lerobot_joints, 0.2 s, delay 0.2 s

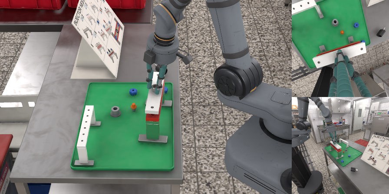R joints -11 13 13 132 -3 30 -75, 523 24 170, 17 2 -99, 87 -48 14, 25. Torso joints 861. Camera -260 906 1090, 53 -56 -63, -74 -67 -3
{"j1.pos": -10.5, "j2.pos": 13.1, "j3.pos": 12.5, "j4.pos": 132.4, "j5.pos": -3.3, "j6.pos": 29.6, "j7.pos": -75.1, "grip.pos": 19, "t1.pos": 861.3}

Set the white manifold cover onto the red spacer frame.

{"j1.pos": -10.5, "j2.pos": 13.1, "j3.pos": 14.7, "j4.pos": 133.5, "j5.pos": -1.7, "j6.pos": 25.7, "j7.pos": -74.7, "grip.pos": 11, "t1.pos": 861.3}
